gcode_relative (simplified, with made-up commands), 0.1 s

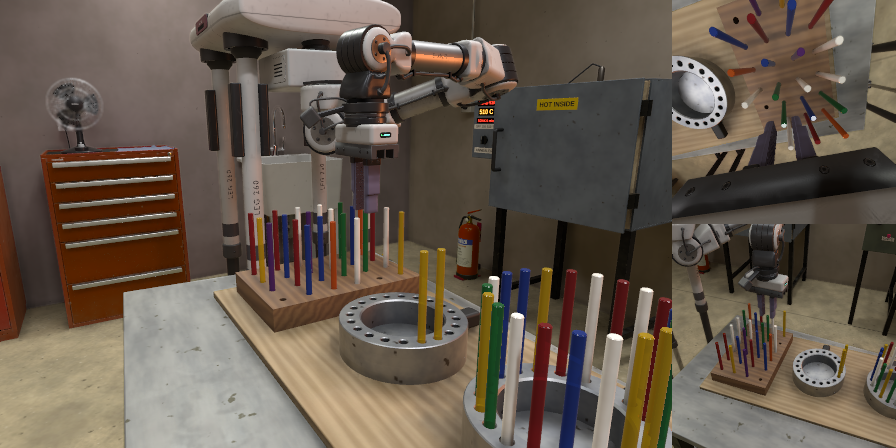R 598 -123 156, 0 0 -100, -100 1 0, 22. Base. Camera 1190 -480 289, -86 45 -23, 46 89 -2

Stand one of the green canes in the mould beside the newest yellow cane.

G91 G1 X0.0 Y0.0 Z-7.1
